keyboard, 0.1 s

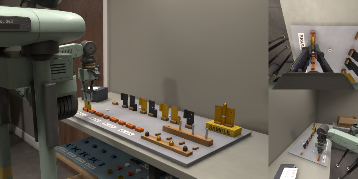R -222 336 1381, 0 100 0, 73 0 68, 7. Base. Camera 425, 0 21 98, 100 -2 0

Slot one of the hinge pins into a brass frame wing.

> f3 x6
